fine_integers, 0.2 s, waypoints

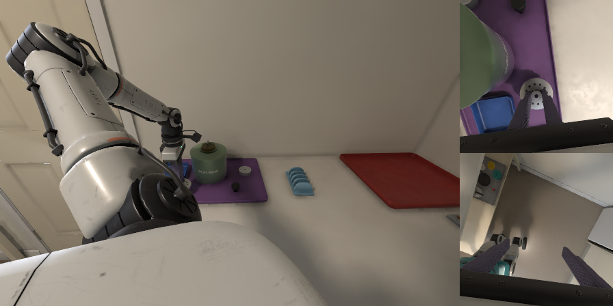R 372 -333 401, 0 0 -100, 0 -100 0, 128. L 73 678 59, 0 0 -100, -27 -96 0, 25. Base. Head 73 30. Camera 96 87 514, 25 83 -50, 96 -28 0
37216,-33340,40114,-31406,-5,4,12800,7273,67803,5863,31075,-4326,-2,2513,0,0,0,12820,5274

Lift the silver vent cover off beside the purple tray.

37127,-33400,40089,-31409,-4,2,12800,7301,67795,3394,31071,-4350,-18,1626,-27,-2,7,12692,5294
